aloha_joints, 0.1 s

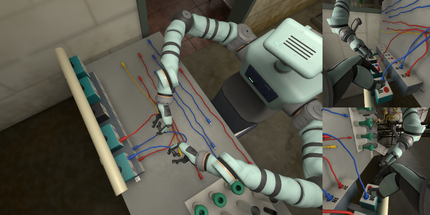R joints 122 58 -85 85 118 -39 -39, 687 -42 258, 69 8 -72, 0 99 11, 12, tips 13 22 104, 13 57 105, 6 37 62. L joints 120 64 -84 87 122 -41 -44, 686 77 258, 69 -7 -72, 0 100 -10, 12, tips 12 -22 105, 13 -56 105, 5 -37 62. Torso joints 129. Base. Camera 731 97 912, -15 -30 -94, -87 50 -2
[2.095, 1.110, -1.463, 1.513, 2.124, -0.713, -0.773, 0.14, 0.012, -0.022, 0.105, 0.013, -0.056, 0.105, 0.005, -0.037, 0.062, 2.133, 1.016, -1.492, 1.481, 2.056, -0.682, -0.681, 0.14, 0.013, 0.022, 0.104, 0.013, 0.057, 0.105, 0.006, 0.037, 0.062, 0.129, 0.000, 0.000, 0.000]

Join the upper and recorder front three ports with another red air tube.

[2.096, 1.110, -1.464, 1.515, 2.122, -0.711, -0.772, 0.14, 0.012, -0.022, 0.105, 0.012, -0.057, 0.106, 0.005, -0.037, 0.062, 2.133, 1.018, -1.493, 1.484, 2.055, -0.681, -0.682, 0.14, 0.013, 0.023, 0.104, 0.013, 0.057, 0.105, 0.006, 0.037, 0.062, 0.129, 0.000, 0.000, 0.000]
